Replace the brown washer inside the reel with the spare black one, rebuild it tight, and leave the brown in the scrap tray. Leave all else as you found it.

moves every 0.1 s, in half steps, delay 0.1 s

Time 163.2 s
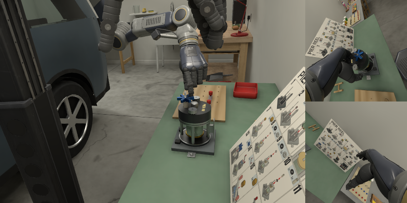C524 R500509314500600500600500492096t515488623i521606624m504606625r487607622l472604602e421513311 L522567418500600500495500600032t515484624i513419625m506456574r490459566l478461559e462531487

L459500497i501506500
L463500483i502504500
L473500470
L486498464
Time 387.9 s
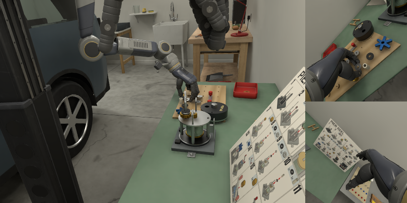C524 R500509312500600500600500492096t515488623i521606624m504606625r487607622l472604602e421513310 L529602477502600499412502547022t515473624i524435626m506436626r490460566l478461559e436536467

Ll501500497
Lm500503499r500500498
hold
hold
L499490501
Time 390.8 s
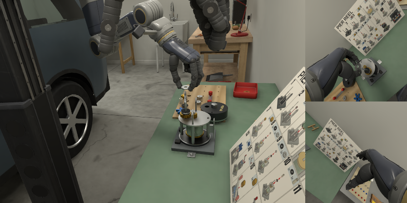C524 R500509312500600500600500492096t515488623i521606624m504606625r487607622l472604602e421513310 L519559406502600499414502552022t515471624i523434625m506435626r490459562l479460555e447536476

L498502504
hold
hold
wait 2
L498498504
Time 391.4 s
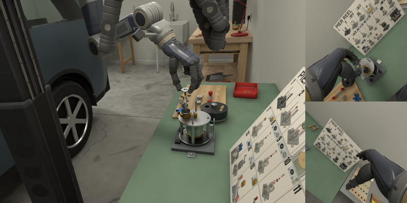C524 R500509312500600500600500492096t515488623i521606624m504606625r487607622l472604602e421513310 L519561406502600499414502552022t515471624i523434625m506435626r490459562l479460555e446536475

Lt499496499
hold
hold
L497508503
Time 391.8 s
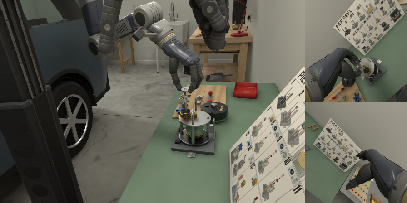C524 R500509312500600500600500492096t515488623i521606624m504606625r487607622l472604602e421513310 L519560406502600499414502552022t514471624i523434625m506435626r490459562l479460555e446536475

L497518503
L497524503
L499526501
L499528501
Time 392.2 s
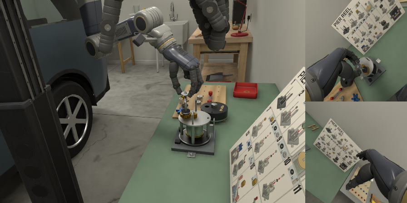C524 R500509312500600500600500492096t515488623i521606624m504606625r487607622l472604602e421513310 L519565406502600499414502552022t514471624i523434625m506435626r490459562l479460555e444536474

L497530503
L498530504
L500528503
L499528501
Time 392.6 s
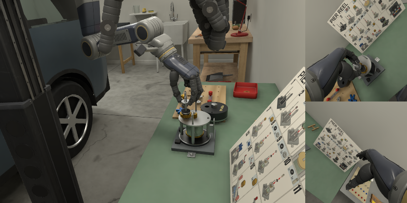C524 R500509312500600500600500492096t515488623i521606624m504606625r487607622l472604602e421513310 L519571406502600499414502552022t514471624i523434625m506436626r490459562l479460555e440536473

L497526503
L497522503
L499518501
L500510503
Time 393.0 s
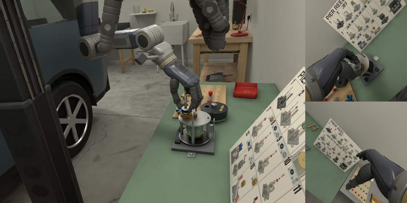C524 R500509312500600500600500492096t515488623i521606624m504606625r487607622l472604602e421513310 L519577406502600499414502552022t514471624i523435625m506436626r490459562l479460555e438536472

hold
hold
Lt501497500m500502500
L499500501500498500500t500499500i500501500m500501500
Lt500501500i500499500m500499500
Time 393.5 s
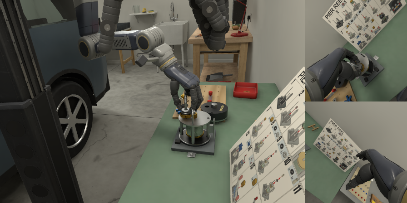C524 R500509312500600500600500492096t515488623i521606624m504606625r487607622l472604602e421513310 L519578406502600499414502552022t514472624i523435625m506436626r490459562l479460555e437536472

L497498503t500502500i500497500m500498500
L497486503t500503500i500496500m500496500
L497472503t500504500i500495500m500495500
L499454501t500505500m500494500r500500502l500500502
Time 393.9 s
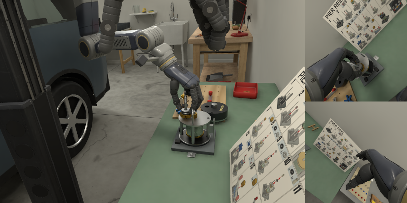C524 R500509312500600500600500492096t515488623i521606624m504606625r487607622l472604602e421513310 L519577406502600499414502551026t514474625i523432625m506434626r490459562l479460555e438536472

L499440501
L497428503500502500500t501502500r500500502
L498426507500504500500r500500502l500500502
L501440537500512500500
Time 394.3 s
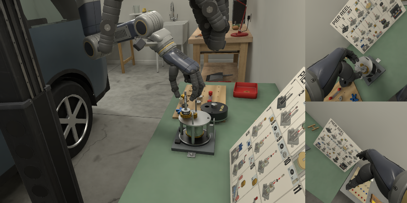C524 R500509312500600500600500492096t515488623i521606624m504606625r487607622l472604602e421513310 L519564406502600499414502551035t514478625i523429625m506428626r490459564l478460557e443536474

L505464571500522500500
L507494591499528501500r500501501l501501501
L508520598500532500500
L508536601500530500500
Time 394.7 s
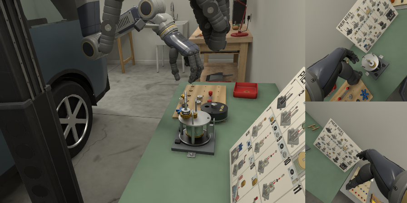C524 R500509312500600500600500492096t515488623i521606624m504606625r487607622l472604602e421513310 L520556418502600499422502563036t515479625i523429625m506428626r490459565l478460559e438536472

L509544600500524500500
L510552594501514499500
L510558591501506499500
L507562588501498499500
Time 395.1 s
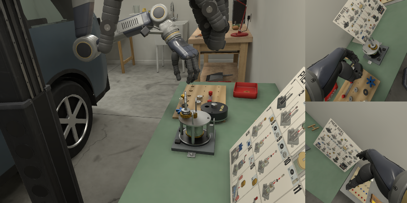C524 R500509312500600500600500492096t515488623i521606624m504606625r487607622l472604602e421513310 L522566439502600498434503575036t515479625i523429625m506428626r490460566l479461559e433536467

L506566584500490500500
L503574572501484501500
L504578561503480500500
L504574543501482499500
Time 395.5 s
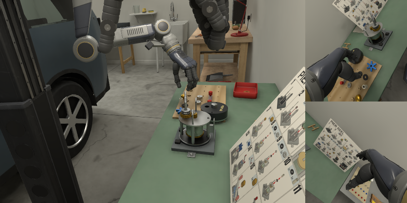C524 R500509312500600500600500492096t515488623i521606624m504606625r487607622l472604602e421513310 L524581457501600498429502571036t515479625i523429625m506428626r490460566l479461559e433536464

L502566526500488500500
L499552511500494500500
L498536504
L499518501
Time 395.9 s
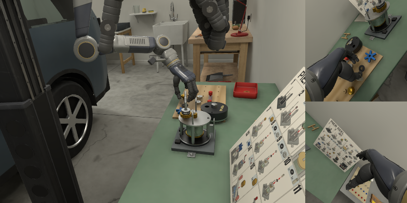C524 R500509312500600500600500492096t515488623i521606624m504606625r487607622l472604602e421513310 L525595463501600498423502564036t515479625i523429625m506428626r490460566l479461559e433536464

hold
hold
hold
L497508500
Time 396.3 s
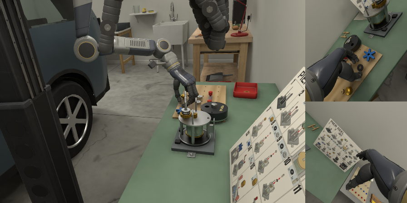C524 R500509312500600500600500492096t515488623i521606624m504606625r487607622l472604602e421513310 L525598463502600498423502564036t515479625i523429625m506428626r490460566l479461559e433536464

L499516501
L499518501
L499514501501500501500
L499508501
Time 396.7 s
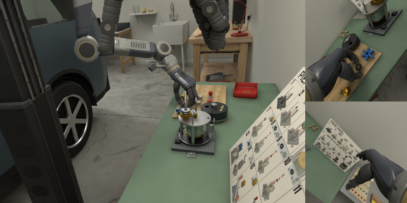C524 R500509312500600500600500492096t515488623i521606624m504606625r487607622l472604602e421513310 L525601463501600499423502564036t515479625i523429625m506428626r490460566l479461559e433536464

hold
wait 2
L499500501t500494500i500505500m500506500
hold
Lt500494500i500505500m500506500
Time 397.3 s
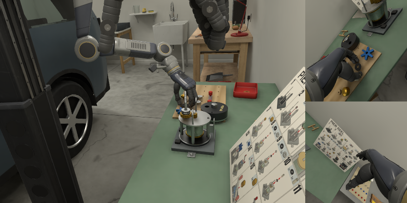C524 R500509312500600500600500492096t515488623i521606624m504606625r487607622l472604602e421513310 L525602463501600499423501564030t515476625i523431625m506430626r490460566l479461559e434536465

Lt500495500i500505500m500506500
Lt500495500i500505500m500506500
Lt500500499i500505500m500501499
Lt500495498i500501499m500503498
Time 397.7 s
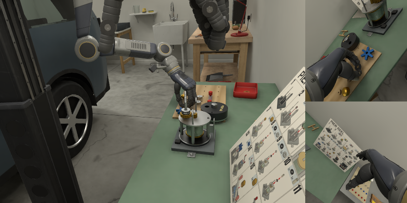C524 R500509312500600500600500492096t515488623i521606624m504606625r487607622l472604602e421513310 L525602463501600499423501564022t515472625i524436626m506435626r490460566l479461559e434536465

Lt500494498r500499498l500500498
Lr500500497
Li500501500l500500498
Lr500500498l500499498
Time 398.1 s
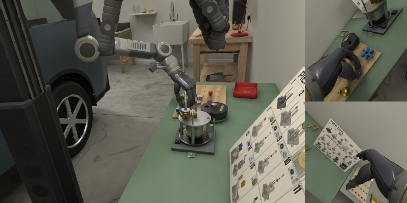C524 R500509312500600500600500492096t515488623i521606624m504606625r487607622l472604602e421513310 L525602463501600499423501564022t515472624i524436625m506436625r490460564l479461558e434536465

hold
hold
L499490501
L499478501
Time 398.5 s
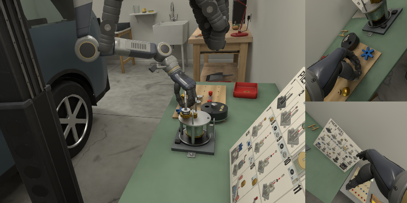C524 R500509312500600500600500492096t515488623i521606624m504606625r487607622l472604602e421513310 L525602463501600499423501564022t515472624i524436625m506436625r490460562l478460556e434536465

L499464501
L497454500
L496436490499506499500
L495422477500514500500
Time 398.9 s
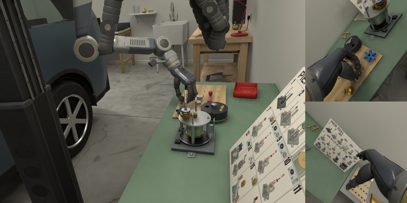C524 R500509312500600500600500492096t515488623i521606624m504606625r487607622l472604602e421513310 L525595463501600499423501564022t515472624i524436625m506436625r490460562l478460556e433536464

L492416456500518500500
L492416437500520500500
L490420423500516500500
L489426416500510500500
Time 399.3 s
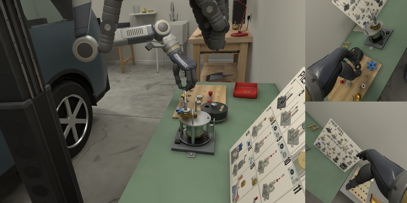C524 R500509312500600500600500492096t515488623i521606624m504606625r487607622l472604602e421513310 L524577454501600499431501573022t515472624i524436625m506436625r490460562l478460556e433536465

L489436410497502500500
L489442407497492500500
L488450403500482500500t501495499i499502499r500499499
L488456400499474499500
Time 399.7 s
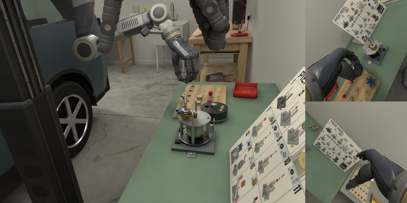C524 R500509312500600500600500492096t515488623i521606624m504606625r487607622l472604602e421513310 L521561431501600499431501573022t515472624i524436625m506436625r490460562l478460556e435536469

L486468402497470500500e545500535
L488480409497468500500
L491506433500474500500
L491522451497484500500
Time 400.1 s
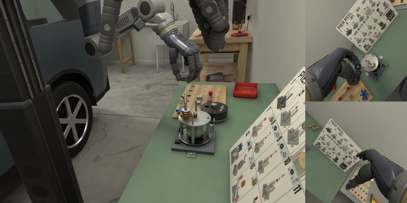C524 R500509312500600500600500492096t515488623i521606624m504606625r487607622l472604602e421513310 L519555413502600500419502558022t516472624i523436625m506436625r490459561l478460556e444536475

L495524477497490500500
L495518494
L496510501
hold
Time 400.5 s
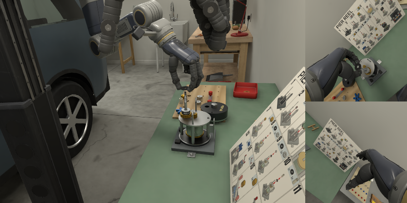C524 R500509312500600500600500492096t515488623i521606624m504606625r487607622l472604602e421513310 L519560406502600499414502551022t516472624i523436625m506436625r490459561l478460556e447536475

hold
hold
L498502504t499495500i500502500
L498506504
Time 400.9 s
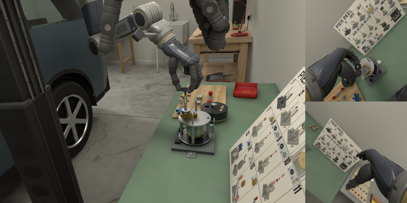C524 R500509312500600500600500492096t515488623i521606624m504606625r487607622l472604602e421513310 L519561406502600499414502551022t516472624i523436625m506436625r490459561l478460556e446536475

L498516504
L500526503
L499530501
L497530503
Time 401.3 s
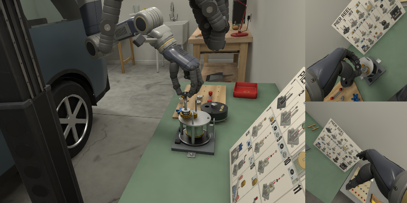C524 R500509312500600500600500492096t515488623i521606624m504606625r487607622l472604602e421513310 L519565406502600499414502551022t515472625i524436625m506436625r490459561l478460556e444536475

L497530503
L500530503
L500530503
L497528503
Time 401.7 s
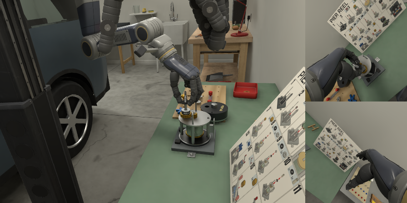C524 R500509312500600500600500492096t515488623i521606624m504606625r487607622l472604602e421513310 L519572406502600499414502551022t515472625i524436625m506436625r490459561l478460556e440536473

L497524503
L497520503
hold
L500502503
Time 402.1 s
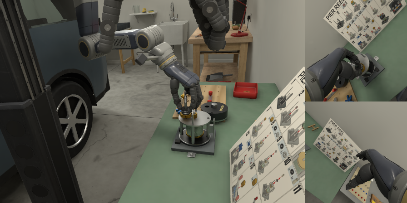C524 R500509312500600500600500492096t515488623i521606624m504606625r487607622l472604602e421513310 L519577406502600499414502551021t515472625i524436625m506436625r490459561l478460556e437536472

hold
L497500503
hold
hold
